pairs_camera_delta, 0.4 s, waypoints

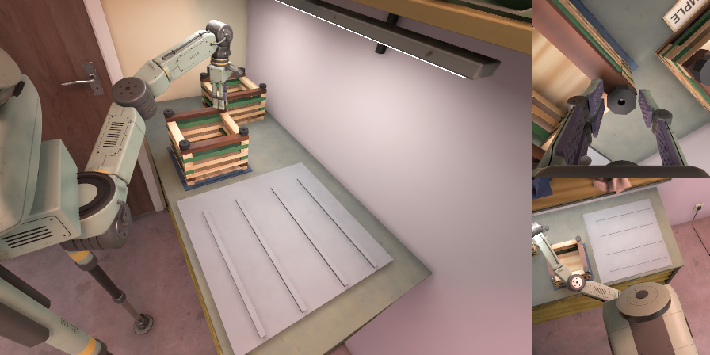R -182 -308 992, -10 72 69, 24 -65 72, 43. Base. Camera 674, 10 -72 -69

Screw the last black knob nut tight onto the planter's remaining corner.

position x=-1 y=+0 z=+0 rotation rx=+3.6 ry=-27.2 rz=-26.2 grip=-21 | base forward=+0 left=+0 turn_left=+0.0
